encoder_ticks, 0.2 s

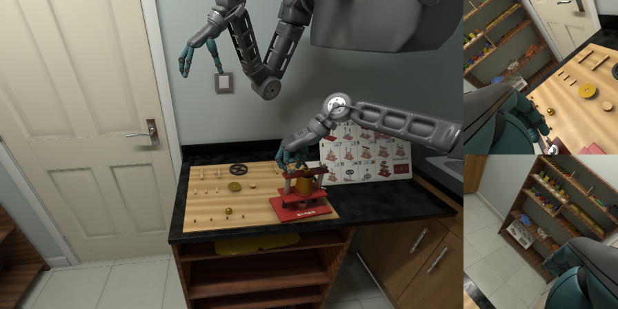R joints 10 11 -9 144 7 -115 16, 411 -205 1342, 0 0 -100, 100 0 0, 96, tips 15 -12 123, 21 106 124, 4 106 125, -13 107 122. L joints -20 32 -59 130 -27 -66 46, 200 28 1074, -1 0 -100, -92 38 1, 27, tips 15 -26 124, 23 -68 125, 6 -68 125, -10 -40 66. Torso joints 685. Base. Camera 576 505 1465, -29 -81 -51, -94 35 -2
2158,2178,1949,3684,2124,742,2228,96,15,-12,123,21,106,124,4,106,125,-13,107,122,1824,2415,1377,3531,1742,1294,2577,27,15,-26,124,23,-68,125,6,-68,125,-10,-40,66,685,0,0,2048

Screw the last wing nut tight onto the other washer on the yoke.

2157,2178,1948,3684,2123,743,2228,96,15,-12,123,21,106,124,4,106,125,-13,107,122,1729,2251,1399,3467,1501,1144,2801,27,15,-26,124,23,-67,125,6,-68,125,-10,-40,65,685,0,0,2048
